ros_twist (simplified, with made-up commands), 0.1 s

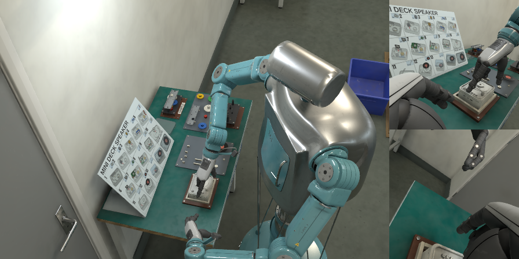R 343 -126 886, 0 1 -100, 77 64 1, 70, tips 15 -11 123, 15 105 124, 7 44 74. L 398 85 938, -64 -37 -67, -50 86 0, 96, tips 15 12 123, 21 -106 124, 4 -106 125. Base. Camera 556 856 2367, -12 -65 -75, -97 25 -6

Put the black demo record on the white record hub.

right_twist: {linear: {x: 0.002, y: -0.012, z: 0.010}, angular: {x: 0.00, y: 0.00, z: -0.49}}
right_gripper: {position: 0.053}
right_thumb: {thumb_x: 0.000, thumb_y: 0.039, thumb_z: -0.009}
right_index: {index_x: 0.000, index_y: -0.033, index_z: 0.001}
right_middle: {middle_x: 0.000, middle_y: 0.000, middle_z: 0.000}
left_twist: {linear: {x: 0.000, y: 0.000, z: 0.000}, angular: {x: 0.00, y: 0.00, z: 0.00}}
left_gripper: {position: 0.096}
left_thumb: {thumb_x: 0.000, thumb_y: 0.000, thumb_z: 0.000}
left_index: {index_x: 0.000, index_y: 0.000, index_z: 0.000}
left_middle: {middle_x: 0.000, middle_y: 0.000, middle_z: 0.000}
cmd_vel: {linear: {x: 0.000, y: 0.000}, angular: {z: 0.00}}
